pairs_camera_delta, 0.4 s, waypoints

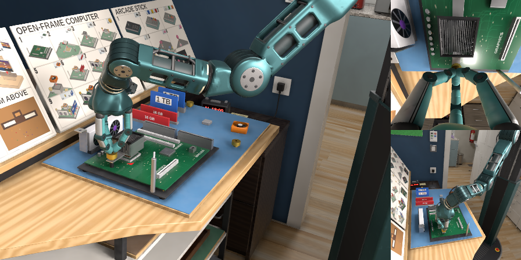R -200 37 1025, -7 91 41, 58 37 -73, 0, tips 0 -8 153, 7 4 153, -7 4 153. Base. Camera 563, 7 -91 -41

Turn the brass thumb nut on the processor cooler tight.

position x=-1 y=+2 z=+3 rotation rx=+3.2 ry=-42.5 rz=-19.0 thumb thumb_x=+0 thumb_y=+4 thumb_z=-2 index index_x=-6 index_y=-3 index_z=-3 middle middle_x=+6 middle_y=-3 middle_z=-3 | base forward=+0 left=+0 turn_left=+0.0
